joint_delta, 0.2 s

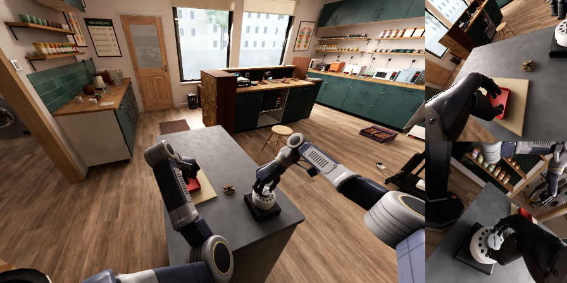R joints 21 83 -85 40 118 -93 -97, 570 -129 972, 1 -1 -100, -44 90 -1, 33, tips 15 23 124, 24 71 125, 6 70 125, -10 40 61, -21 40 55. L joints -37 56 57 100 -26 -98 -45, 546 189 1011, 0 0 -100, -97 23 0, 20, tips 15 -29 124, 24 -65 125, 6 -64 126, -10 -40 66, -22 -39 59. Torso joints 607. Base. Camera 123 16 1489, 83 15 -54, 18 -98 0

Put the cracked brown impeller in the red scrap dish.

R614485490681474682772485t502524493i498487496m500487496r500500497l500500498 L501500500499500500500501t500500500m500500499r500500500l500500500 B500500500
